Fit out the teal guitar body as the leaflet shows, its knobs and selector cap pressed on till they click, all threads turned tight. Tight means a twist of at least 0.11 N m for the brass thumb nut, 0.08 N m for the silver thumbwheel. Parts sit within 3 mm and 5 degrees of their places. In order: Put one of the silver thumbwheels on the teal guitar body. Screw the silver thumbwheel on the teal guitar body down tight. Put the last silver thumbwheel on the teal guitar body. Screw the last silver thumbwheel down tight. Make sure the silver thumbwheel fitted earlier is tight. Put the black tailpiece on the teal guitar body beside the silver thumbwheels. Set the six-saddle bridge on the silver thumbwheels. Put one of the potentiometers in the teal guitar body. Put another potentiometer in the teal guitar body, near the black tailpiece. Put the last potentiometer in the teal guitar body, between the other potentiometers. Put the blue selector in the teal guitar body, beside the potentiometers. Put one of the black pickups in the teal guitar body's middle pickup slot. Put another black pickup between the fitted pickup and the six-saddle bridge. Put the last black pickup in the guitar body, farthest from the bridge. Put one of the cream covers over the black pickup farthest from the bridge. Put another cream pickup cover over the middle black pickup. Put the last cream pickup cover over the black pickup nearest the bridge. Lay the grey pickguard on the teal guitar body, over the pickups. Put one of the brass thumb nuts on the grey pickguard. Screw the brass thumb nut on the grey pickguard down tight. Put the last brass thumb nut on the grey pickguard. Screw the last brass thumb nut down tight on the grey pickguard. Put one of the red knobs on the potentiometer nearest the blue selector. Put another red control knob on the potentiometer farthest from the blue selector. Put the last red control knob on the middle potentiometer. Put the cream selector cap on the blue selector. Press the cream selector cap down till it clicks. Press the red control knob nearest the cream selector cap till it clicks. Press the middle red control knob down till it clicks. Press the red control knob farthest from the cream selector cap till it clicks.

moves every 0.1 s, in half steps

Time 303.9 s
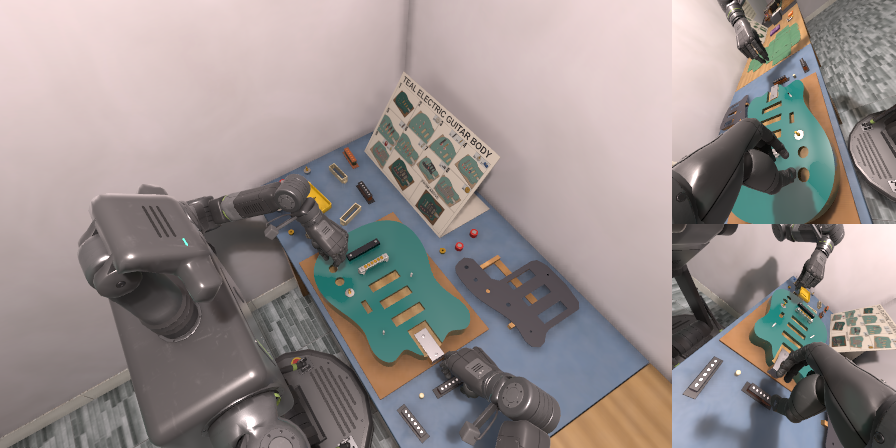C556 R547732297500600500447500585026t515526624i523567625m506567626r490540566l479539559e530676210 L477736375500600500422500563006t515469625i515438625m506457574r490460566l479461559e391719401

Le528554430
Le520532456
hold
hold
L488498516500496500500i500499500
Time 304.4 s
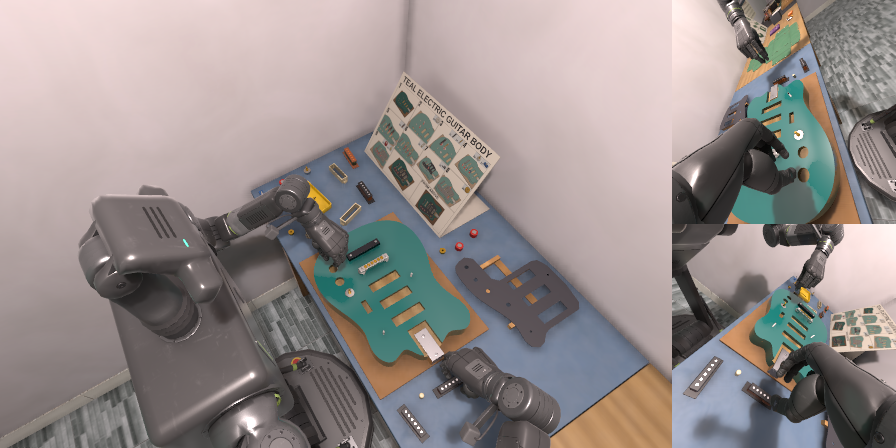C556 R547732297500600500447500585026t515526624i523567625m506567626r490540566l479539559e530676210 L477736375500600500422500563006t515469625i515438625m506457574r490460566l479461559e395727391

L478498530500490500500
L466496546500484500500
L455496563500480500500e442486497
L444496581500474500500e432482490
L435496592500470500500e429478487
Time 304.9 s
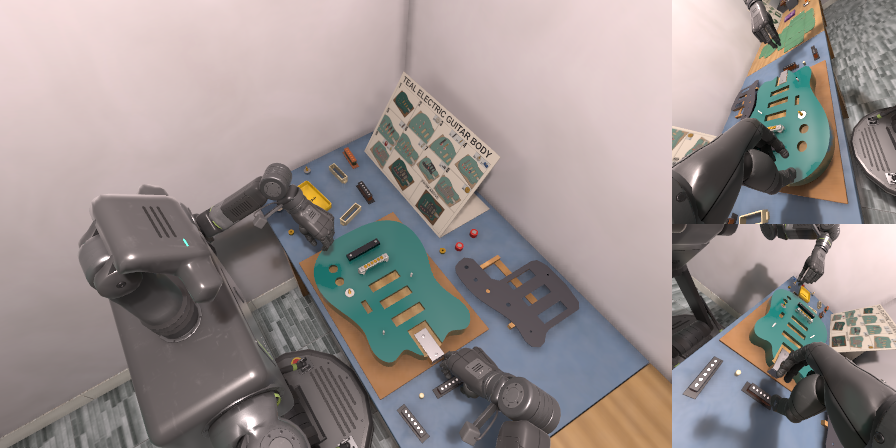C556 R547732297500600500447500585026t515526624i523567625m506567626r490540566l479539559e530676210 L469735387500600500415500552007t515469625i516437625m506457574r490460566l479461559e382723391

L428496598500468500500e434478483
L428496603501466502500e442482483
L428498603501468502500e455484483
L428500605503470501500e464486484
L430504602500470500500e473490488
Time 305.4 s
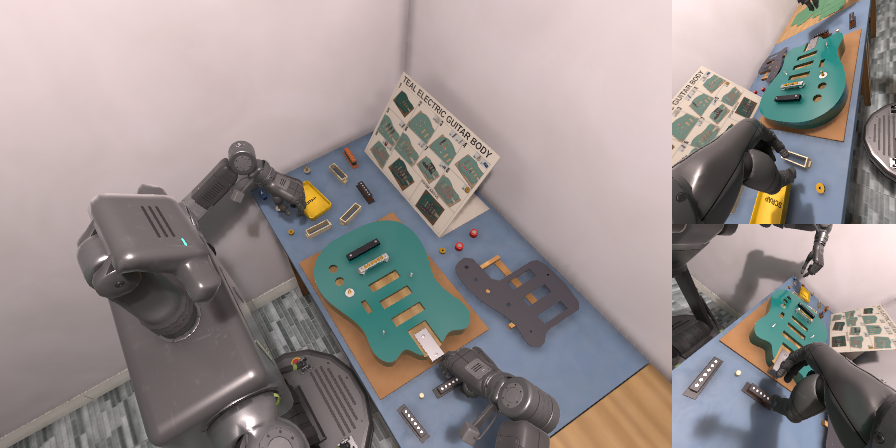C556 R546732297500600500447500585026t515526624i523567625m506567626r490540566l479539559e530676210 L448735416500600500403500522007t515469625i516437625m506457574r490460566l479461559e367718386

L431510600500470500500e479490494
L438522589501476502500e486494496
L448532575501480502500
L464544553501486502500
L480550529503492501500
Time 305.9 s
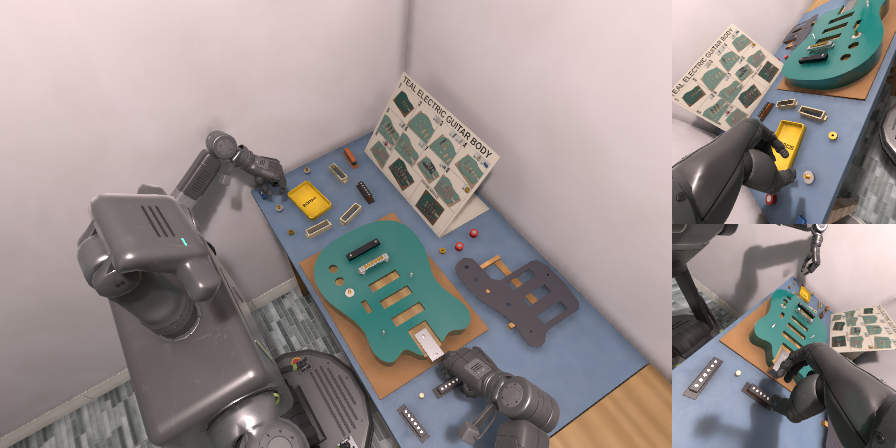C556 R546732298500600500447500585026t515526624i523567625m506567626r490540566l479539559e530676210 L433740437501600499400501502007t515469625i516437625m506457574r490460566l479461559e364717385

L492544513
L499532504
L503516501
L502504499
hold
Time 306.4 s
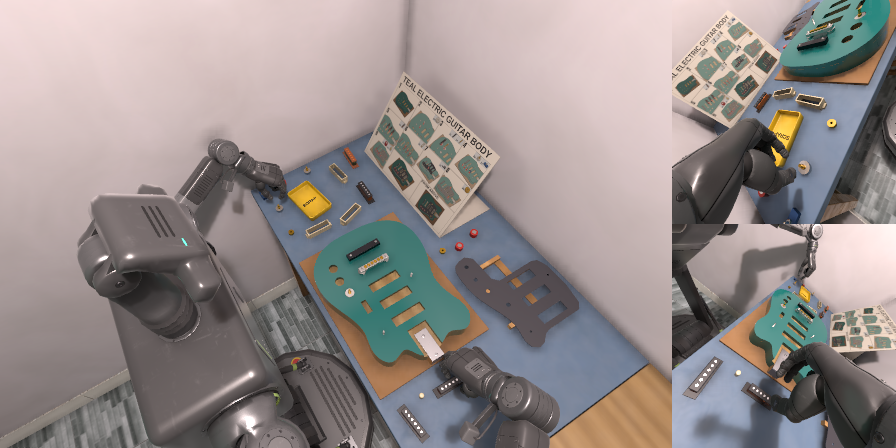C556 R546732298500600500447500585026t515526624i523567625m506567626r490540566l479539559e530676210 L432749440500600501400500500007t515469625i516437625m506457574r490460566l479461559e364719383

hold
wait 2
L502510499
L502524499
L501530497498500501500
L503530497
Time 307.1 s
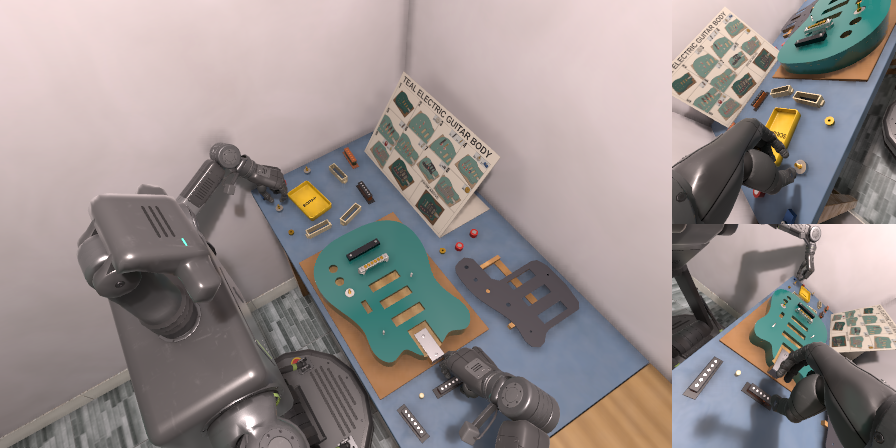C556 R546732298500600500447500585026t515526624i523567625m506567626r490540566l479539559e530676210 L432753439500600500400500500007t515469625i516437625m506457574r490460566l479461559e365719381

L503528497
L502526499
L500520500
L500510500499500498500
hold
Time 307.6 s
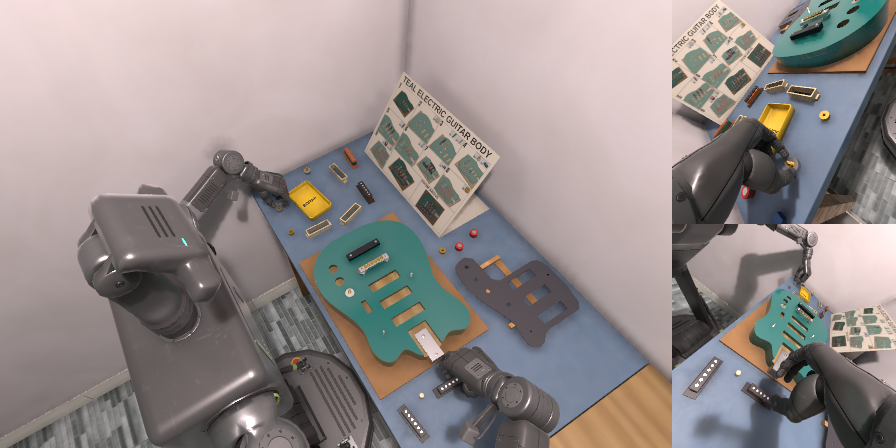C556 R546732298500600500447500585026t515526624i523567625m506567626r490540566l479539559e530676210 L432759439500600499400500500007t515469625i516437625m506457574r490460566l479461559e366721380

L500500500
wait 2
Lt500496499i500501500
Lt500494500i500504501
hold
Lt500496500i500505500
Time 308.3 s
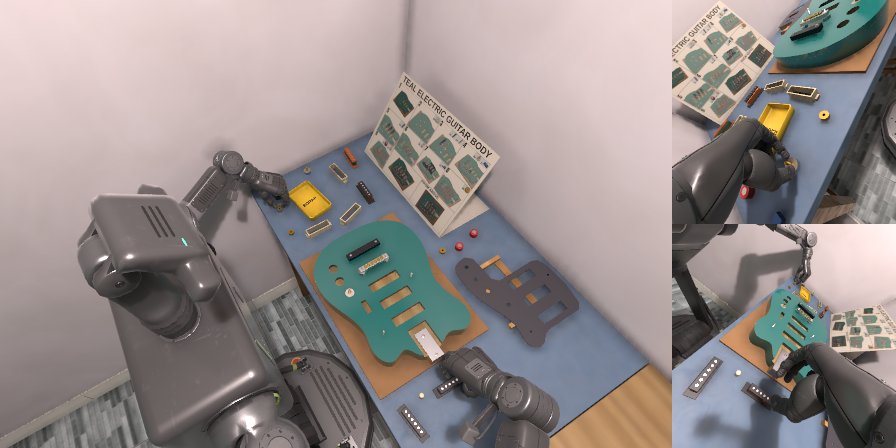C556 R546732298500600500447500585026t515526624i523567625m506567626r490540566l479539559e530676210 L432759439501600499400501500001t515464625i516440626m506457574r490460566l479461559e366721379

Lt500495500i501507500
Lt500495500i501507500
L503496501t500497500i501504500
L502484499t500495498i501506497m500500499
L503468497t501490496i502509496m500500497r500500497l500500498
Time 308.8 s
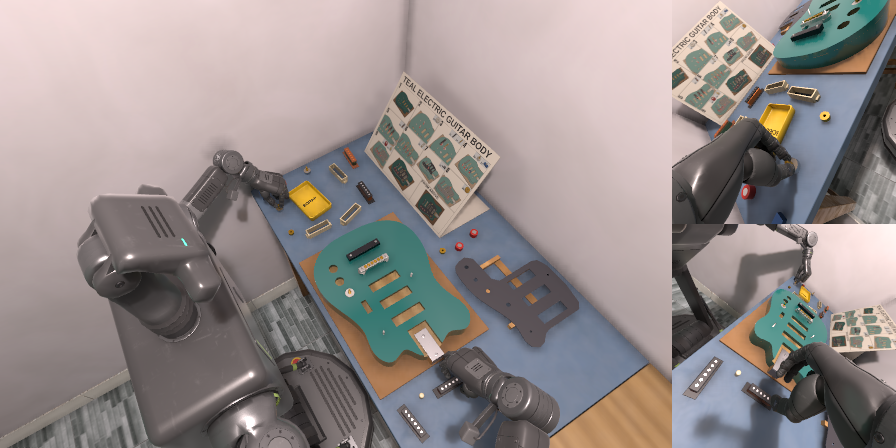C556 R546732298500600500447500585026t515526624i523567625m506567626r490540566l479539559e530676210 L432758439501600499400501500000t515462625i516445626m506457574r490460566l479461559e365721380

L510452486500504500500t502486495i502511495
L522444470500508500500t502485495i501509496m500500497r500500497l501500497
L540444447500512500500t502487495i501507496m500500497r500500497l501499497e505502503
L555454428499518498500t501493498i500505498m500500497r500500497
L566466412499522498500t502496498i501505498m500500497r500500497l500500498
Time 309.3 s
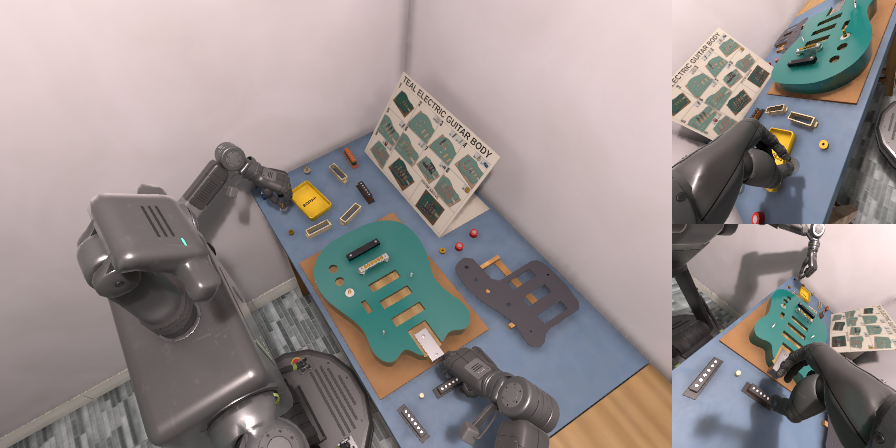C556 R546732298500600500447500585026t515526624i523567625m506567626r490540566l479539559e530676210 L438746431501600500400501507000t515460624i516445626m506457570r490460562l479461556e366720381

L572474404499524498500i501506498m500500497r500499498l500499498
L572482404499524496500i501507498r500499498
L573486401499524496500t501493498i501507498m500499498e535520504
L573492401497524497500t501492498i501508497m500499498r500499498l500499499e543522503
L574494403497524497500t501491497i501509496m500499498l500499498e550522505
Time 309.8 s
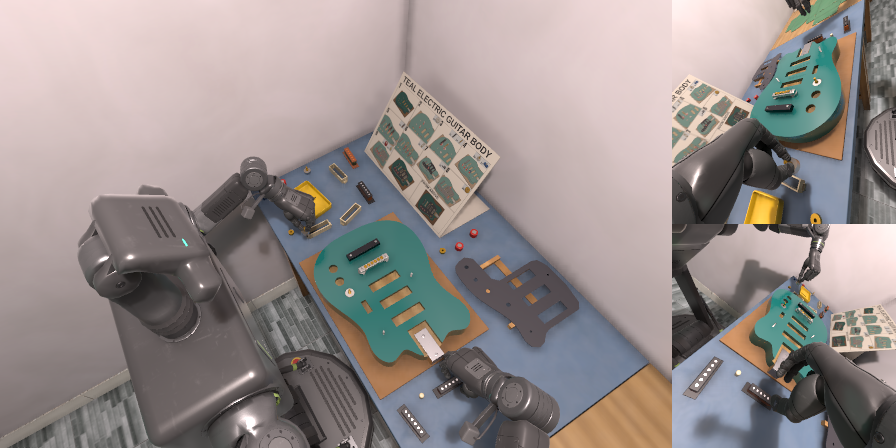C556 R546732297500600500447500585026t515526624i523567625m506567626r490540566l479539559e530676210 L459741402503600499405503531000t515461624i516445626m506456566r490459559l479459553e373724382

L570498409499524496500t502490497i502510496m500500498r500499498e554522504
L565502414499522496500t502488496i502511496m500500498e554522499
L554504426499518496500r499499498l500500499e549520495
L543506442499514498500e540516494
L526510464497510499500t501491497i501510497m500500499
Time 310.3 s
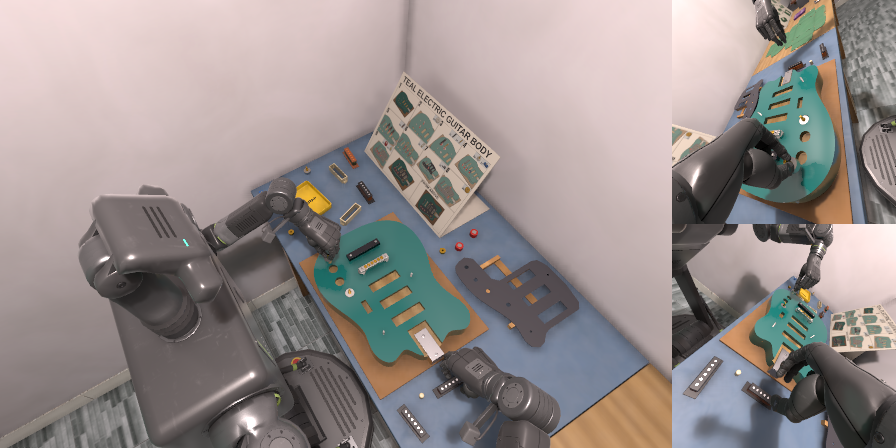C556 R547732297500600500447500585026t515526624i523567625m506567626r490540566l479539559e530676210 L475742380504600498412505548000t515460624i516445626m506455564r490458556l478458551e386729382

L515512481t501495498i501506498
L506510492499502498500t501496499i501505498m500500501r500500501l501500501
Lm500500502r500500502l501501502
Lm500501503
Lr500501502
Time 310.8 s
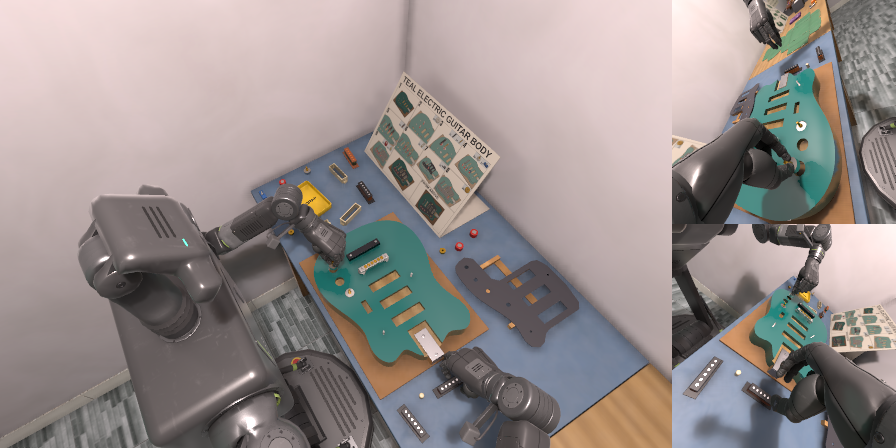C556 R547732297500600500447500585026t515526624i523567625m506567626r490540566l479539559e530676210 L477743378505600497414506550000t515461624i517445625m506456565r490458558l479459553e388730381

hold
hold
L499498503
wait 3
L498506501499500503500
L498514501
L498514501
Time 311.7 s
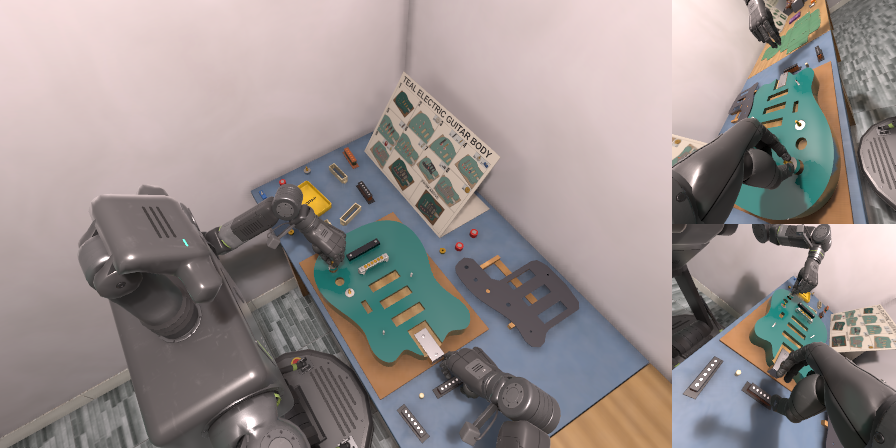C556 R547732297500600500447500585026t515526624i523567625m506567626r490540566l479539559e530676210 L477744378504600497414505550000t515461624i517445625m506456566r490459559l479459553e387730381

L498510501
L499506503
L501506502
L501506502
L500506500t502494498i500505499m500500501l500500501
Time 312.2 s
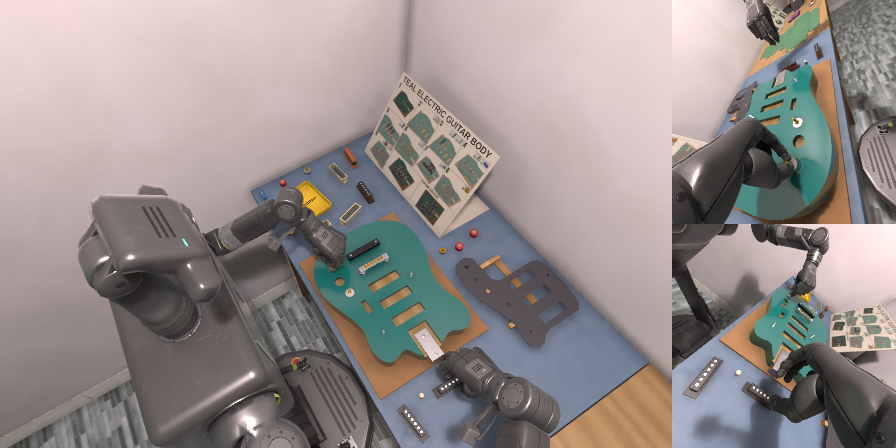C556 R547732297500600500447500585026t515526624i523567625m506567626r490540566l479539559e530676210 L477747378504600497414505550000t515461624i517445625m506456566r490459559l479459553e386730380

L498508501
L498508501
L498508501
L500506500
L501504502
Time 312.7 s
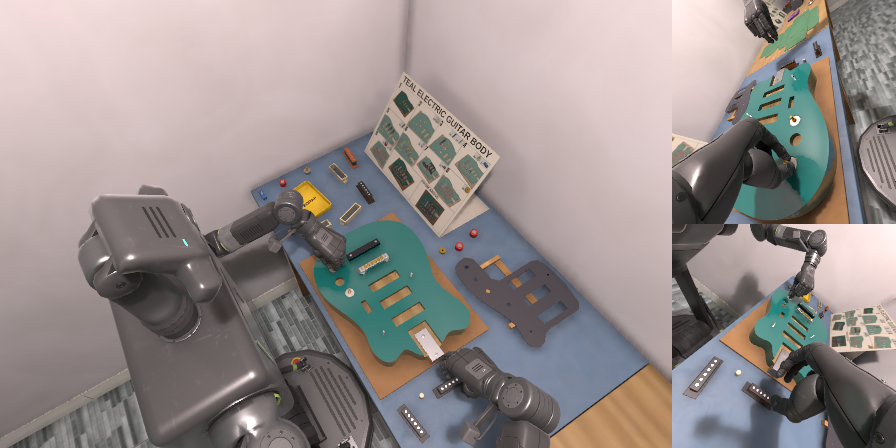C556 R547732297500600500447500585026t515526624i523567625m506567626r490540566l479539559e530676210 L477749378504600497414505550000t517460624i516444626m506456567r490459559l478459554e385730379

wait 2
Lt500497499i501504498
Lt500499500i500501500
Lt500501500i500499500
Lt500501500i500499500
Lt500502500i500498500
Lt500503500i500497500
Lt500506500i499494500m500500501r500500501l500500501
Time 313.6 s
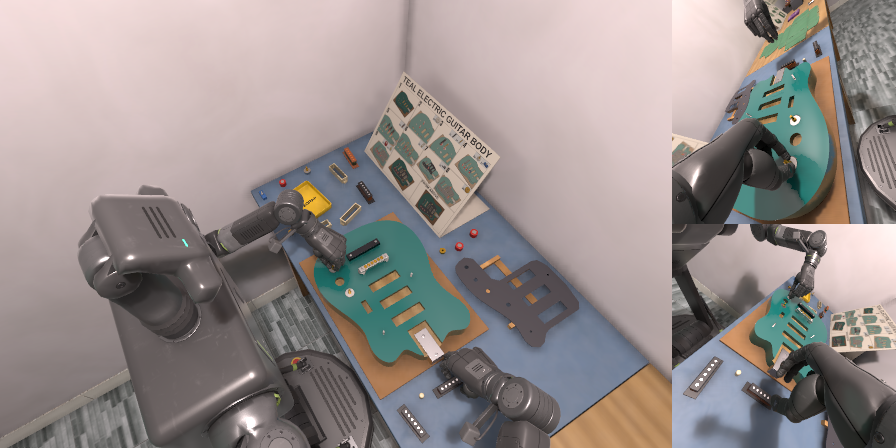C556 R547732297500600500447500585026t515526624i523567625m506567626r490540566l479539559e530676210 L477750378504600497414505550000t517462624i516442626m506456567r490459559l478459554e386730379

Lt499508500m500500502r500501503l500500502
Lt498508500i499497499m500499504r500501505l500500503
Lt498507500r500501505l500500502
Lt498505501m500500502r500501503l500500502
L498498501t498504501m500500502r500500502
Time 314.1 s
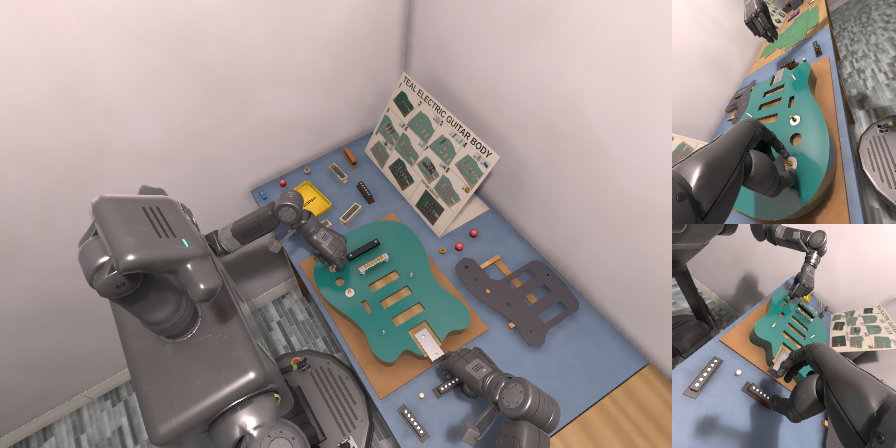C556 R547732297500600500447500585026t515526624i523567625m506567626r490540566l479539559e530676210 L477750378504600497414505550009t515471624i515438625m506455571r490460565l478459557e386730379

Lt498502501m500500502
Ll501500501
L501498502t499500500m500500502
L501494502t499499500
L499490503t500498500m500501501l500501501
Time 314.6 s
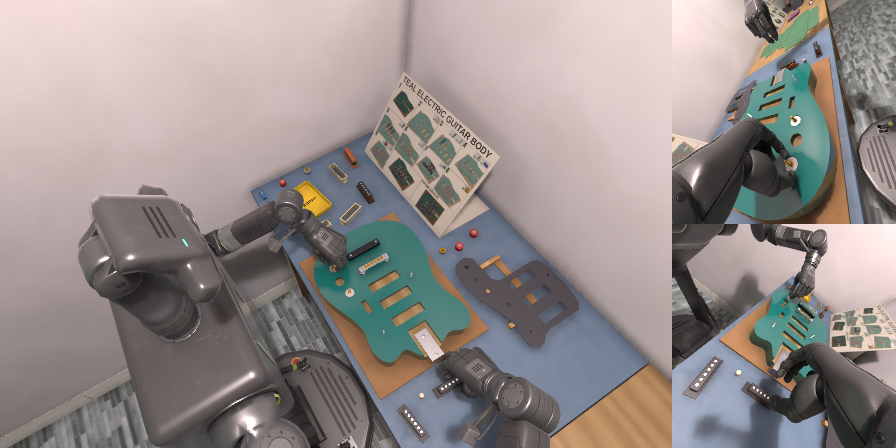C556 R547732297500600500447500585026t515526624i523567625m506567626r490540566l479539559e530676210 L477749378504600497414505550010t514472625i515438625m506456574r490460566l479460558e386730380

L497484505500498500500t501496500
L496478514502496499500
L492474534503492497500e497496509
L485474559505486496500e489492512
L479480584510480497500e480486515
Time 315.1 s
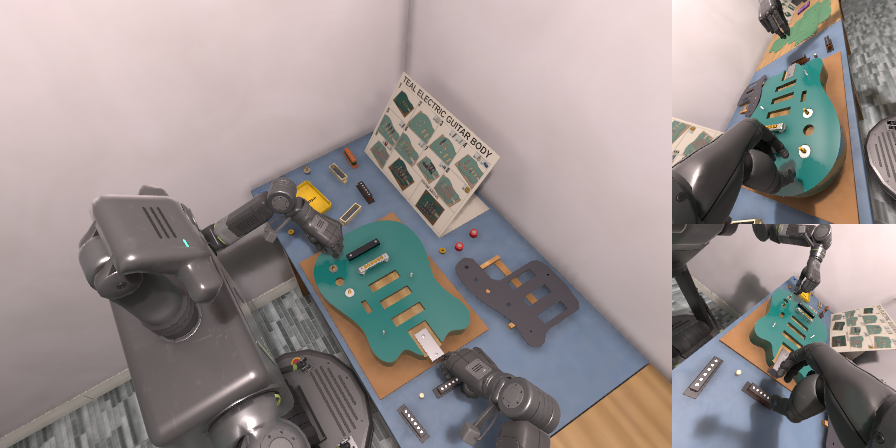C556 R547732297500600500447500585026t515526624i523567625m506567626r490540566l479539559e530677210 L475743387506600501410505543006t515468625i515438625m506456574r490460566l478461559e385729382

L474488603514476498500e473484515
L472494616516472497500e475484512
L471498620516470497500e478486511
L470502623516470499500e483488512
L472504622516470499500e489490512
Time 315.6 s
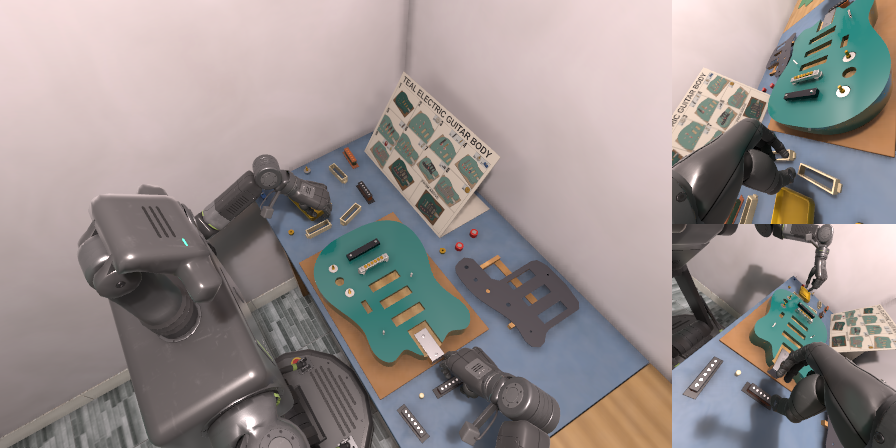C556 R546732297500600500447500585026t515526624i523567625m506567626r490540566l479539559e530676210 L468742416506599515402503521006t515468625i515438625m506456574r490460566l478461559e379725386

L474506622516470499500e495492512
L472508622517470501500e502494514
L472510622518470503500
L473512620518470503500
L474512617518472503500
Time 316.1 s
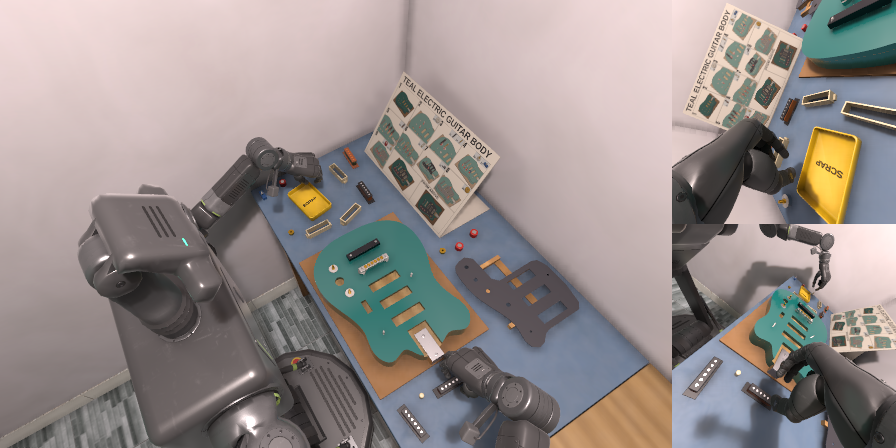C556 R546732298500600500447500585026t515526624i523567625m506567626r490540566l479539559e530676210 L459745452498595531400501491006t515468625i515438625m506456574r490460566l478461559e380723390

L477514606516474503500
L481514592514478504500
L485514572509482503500
L492514547507488502500e519502507
L496516527505494503500e515506500
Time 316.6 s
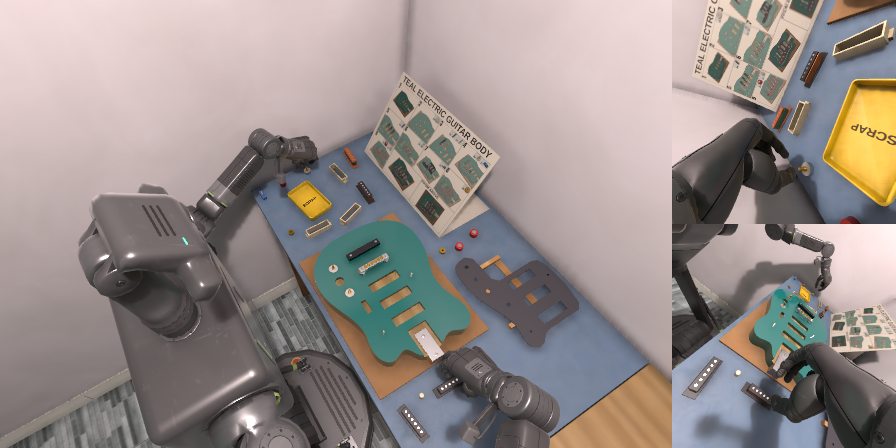C556 R546732298500600500447500585026t515526624i523567625m506567626r490540566l479539559e530676210 L455748472490592538403500475006t515468625i515438625m506456574r490460566l478461559e385721396

L497510511
hold
hold
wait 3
L501498497
hold
